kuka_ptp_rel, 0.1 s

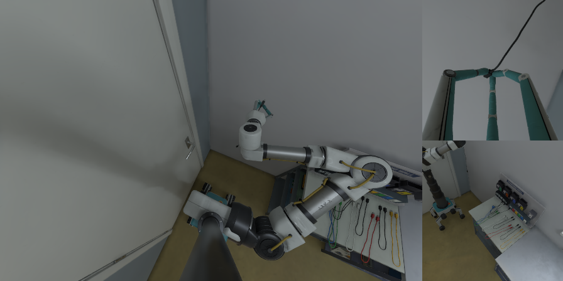R joints 119 31 -98 139 48 -96 18, 571 -14 1357, 91 0 -41, 1 100 0, 4, tips 0 -17 197, 2 3 198, -4 2 200. Torso joints 439. Base. Camera 36 19 1942, 38 18 -91, 41 -91 0

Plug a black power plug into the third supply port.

GRIP(56.1)
